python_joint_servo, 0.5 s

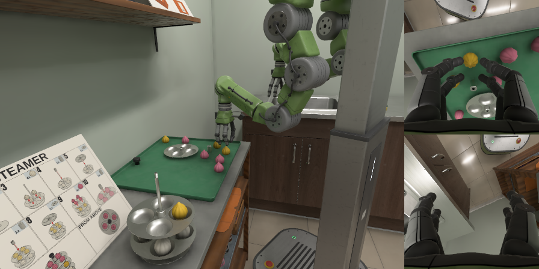R joints 24 -33 93 58 105 165 -9, 409 -343 212, 0 0 -100, 0 100 0, 126, tips 18 -74 147, 18 74 147, -18 74 147, -18 -74 147. L joints -5 -27 42 98 119 148 51, 373 175 72, -1 1 -100, -29 96 1, 29, tips 18 22 146, 18 -23 146, -18 -22 146, -18 22 146. Torso joints 759. Base. Camera -345 974 490, 70 -63 -33, -69 -73 -5
right.servo_j([0.415, -0.569, 1.617, 1.016, 1.828, 2.880, -0.157])
right.gripper.move(0.126)
right.move_thumb(0.018, -0.074, 0.147)
right.move_index(0.018, 0.074, 0.147)
right.move_middle(-0.018, 0.074, 0.147)
right.move_ring(-0.018, -0.074, 0.147)
left.servo_j([-0.083, -0.480, 0.727, 1.712, 2.082, 2.584, 0.891])
left.gripper.move(0.029)
left.move_thumb(0.018, 0.022, 0.146)
left.move_index(0.018, -0.023, 0.146)
left.move_middle(-0.018, -0.022, 0.146)
left.move_ring(-0.018, 0.022, 0.146)
torso.move(0.759)
base.move(0.000, 0.000, 0.000)

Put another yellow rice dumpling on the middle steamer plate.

right.servo_j([0.415, -0.567, 1.616, 1.015, 1.829, 2.880, -0.157])
left.servo_j([-0.088, -0.491, 0.729, 1.707, 2.134, 2.530, 0.941])
